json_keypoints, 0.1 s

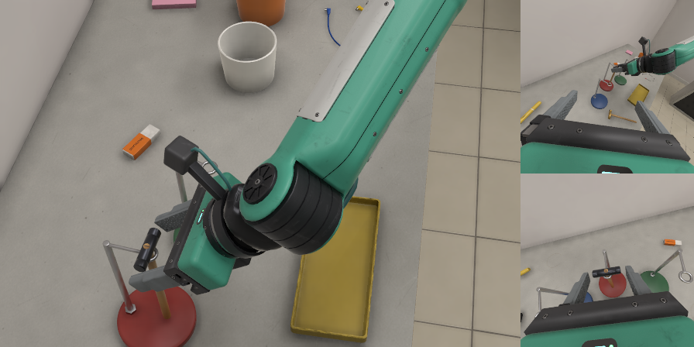R 658 -312 177, 72 -16 -68, -22 -98 0, 68. L 588 -3 313, 33 -81 -47, -90 -43 10, 110. Camera 492 119 888, 7 -60 -80, -100 -6 -4
{"right": {"points": [572.4, -292.1, 258.8, 667.8, -268.7, 177.1, 648.7, -354.4, 177.4]}, "left": {"points": [548.2, 94.6, 370.2, 529.9, -31.0, 320.1, 646.6, 24.7, 306.4]}}

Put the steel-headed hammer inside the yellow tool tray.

{"right": {"points": [572.1, -292.1, 258.9, 663.1, -288.1, 177.2, 652.8, -334.7, 177.3]}, "left": {"points": [548.2, 94.6, 370.0, 529.9, -31.0, 320.0, 646.6, 24.7, 306.4]}}
